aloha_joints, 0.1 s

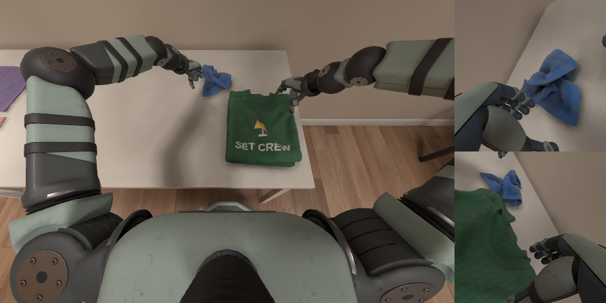R joints 140 41 29 116 28 4 -43, 517 -210 956, 0 0 -100, 94 33 0, 81, tips 13 -9 103, 18 88 105, 3 88 105, -11 88 102. L joints 108 20 47 68 26 -8 -52, 674 131 899, 3 -1 -100, -92 39 -3, 53, tips 13 -7 105, 17 -73 106, 3 -72 105, -10 -73 102. Torso joints 705. Base. Head 0 66. Camera 115 -1 1415, 40 0 -91, 0 -100 0
[1.881, 0.343, 0.821, 1.182, 0.462, -0.136, -0.915, 0.66, 0.013, -0.007, 0.105, 0.017, -0.073, 0.106, 0.003, -0.072, 0.105, -0.010, -0.073, 0.102, 2.448, 0.715, 0.513, 2.026, 0.495, 0.076, -0.742, 1.00, 0.013, -0.009, 0.103, 0.018, 0.088, 0.105, 0.003, 0.088, 0.105, -0.011, 0.088, 0.102, 0.705, 0.000, 0.000, 0.000, -0.001, 1.150]

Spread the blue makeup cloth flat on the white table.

[1.831, 0.320, 0.801, 1.115, 0.369, -0.202, -1.015, 0.63, 0.013, -0.010, 0.105, 0.018, -0.072, 0.106, 0.003, -0.070, 0.105, -0.010, -0.073, 0.102, 2.448, 0.716, 0.513, 2.025, 0.495, 0.075, -0.742, 1.00, 0.013, -0.009, 0.104, 0.018, 0.088, 0.105, 0.003, 0.088, 0.105, -0.010, 0.088, 0.102, 0.705, 0.000, 0.000, 0.000, -0.001, 1.150]
